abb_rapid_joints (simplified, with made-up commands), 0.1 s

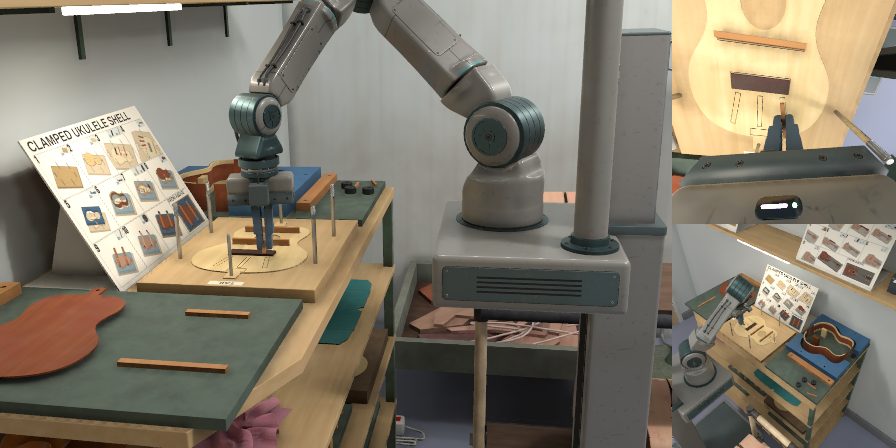R joints 26 42 59 119 -50 49 -38, 468 146 945, 0 0 -100, -98 -20 1, 5. Torso joints 564. Base. Camera 81 1357 1346, 20 -94 -28, -98 -20 -4
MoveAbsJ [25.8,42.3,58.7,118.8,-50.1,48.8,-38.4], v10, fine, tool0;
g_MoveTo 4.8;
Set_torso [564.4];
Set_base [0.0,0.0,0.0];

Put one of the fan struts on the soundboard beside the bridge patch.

MoveAbsJ [25.2,42.8,57.8,119.0,-50.9,48.0,-37.6], v80, fine, tool0;
g_MoveTo 0.0;
Set_base [-0.1,0.0,0.0];
